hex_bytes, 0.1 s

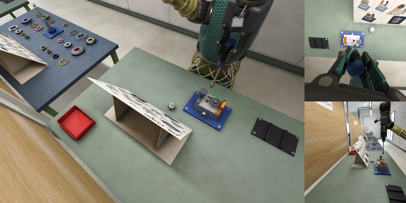R 214 327 377, 0 100 0, -64 0 77, 31. Base. Camera 674, -7 85 52, 100 8 0

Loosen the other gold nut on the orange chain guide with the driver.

8067D480880A80EA5FFFF800800800
